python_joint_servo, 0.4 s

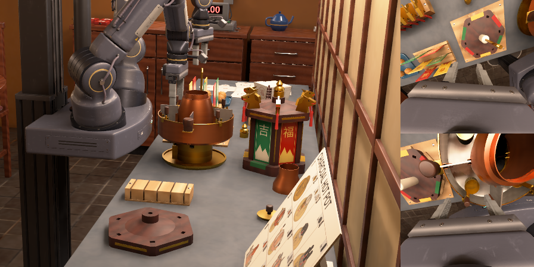R joints -38 49 30 108 -39 55 99, 247 124 180, 0 0 -100, -10 -99 0, 80. L joints 25 -5 -7 116 -20 60 -47, 285 410 261, 0 0 -100, -41 -91 0, 44. Torso joints 529. Base. Camera 560 -1842 651, -11 95 -28, 99 13 4
right.servo_j([-0.667, 0.848, 0.517, 1.883, -0.680, 0.953, 1.724])
right.gripper.move(0.080)
left.servo_j([0.431, -0.088, -0.116, 2.023, -0.357, 1.042, -0.817])
left.gripper.move(0.044)
torso.move(0.529)
base.move(0.000, 0.000, 0.000)

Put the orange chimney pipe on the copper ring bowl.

right.servo_j([-0.646, 0.741, 0.575, 1.823, -0.585, 1.098, 1.642])
left.servo_j([0.431, -0.089, -0.115, 2.023, -0.358, 1.043, -0.816])
